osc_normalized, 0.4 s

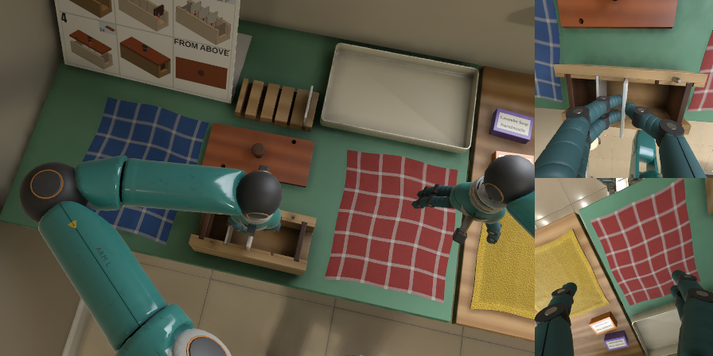R 507 -12 166, 0 0 -100, 0 100 0, 126, tips 0 -75 146, 12 74 147, -12 74 147. L 309 314 122, -1 8 -100, 31 -95 -8, 0, tips 0 8 145, 12 -8 146, -12 -9 146. Base. Camera 129 166 1121, 26 17 -95, 51 -86 -1

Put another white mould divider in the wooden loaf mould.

[0.000, 0.000, 0.000, 0.000, 0.000, 0.000, -1.00, 0.000, 0.000, 0.000, 0.000, 0.000, 0.000, 0.000, 0.000, 0.000, -0.001, 0.000, -0.242, 0.000, 0.000, 0.000, 1.00, 0.000, 0.000, 0.000, 0.000, 0.000, 0.000, 0.000, 0.000, 0.000, 0.000, 0.000, 0.000]
